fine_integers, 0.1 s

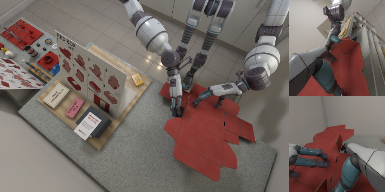R 678 59 859, 12 64 -76, 98 2 17, 119, tips 22 -44 130, 30 160 131, 6 160 132. L 645 170 865, 50 -10 -86, -35 88 -31, 119, tips 22 10 151, 30 -130 154, 6 -130 155. Base. Camera 1010 -28 1620, -33 -17 -93, -41 91 -2
67761,5902,85913,-17949,-19482,-8292,11900,2178,-4410,13021,2988,15983,13079,558,15982,13168,64544,16987,86519,-5867,25752,-3010,11900,2216,1022,15092,2993,-12962,15359,581,-12950,15469,0,0,0

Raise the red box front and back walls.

67722,6596,86023,-17020,-20019,-8143,11900,2251,-4461,12983,2986,15984,13080,557,15971,13172,64918,16831,85760,-6029,26383,-2746,11846,2585,855,15186,2995,-12955,15362,592,-13321,15478,5,-6,0
